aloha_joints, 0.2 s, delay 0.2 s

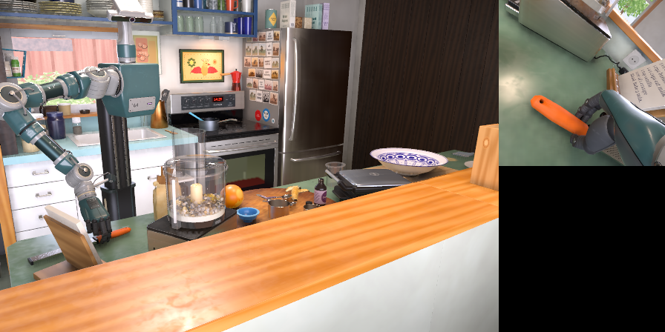R joints 54 83 -110 111 -4 -32 103, 369 -375 16, -1 1 -100, 99 -15 -1, 25, tips 15 23 125, 24 63 126, 6 63 126, -10 41 66, -22 39 60. Torso joints 915. Base. Camera 1498 -1020 612, -59 76 -27, 79 62 1
[0.945, 1.450, -1.925, 1.931, -0.067, -0.559, 1.799, 0.26, 0.015, 0.023, 0.125, 0.024, 0.063, 0.126, 0.006, 0.063, 0.126, -0.010, 0.041, 0.066, -0.022, 0.039, 0.060, 0.915, 0.000, 0.000, 0.000]

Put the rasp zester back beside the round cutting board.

[0.943, 1.451, -1.926, 1.930, -0.069, -0.557, 1.800, 0.09, 0.017, 0.042, 0.120, 0.023, 0.058, 0.124, 0.006, 0.061, 0.123, -0.010, 0.041, 0.061, -0.021, 0.039, 0.057, 0.915, 0.000, 0.000, 0.000]
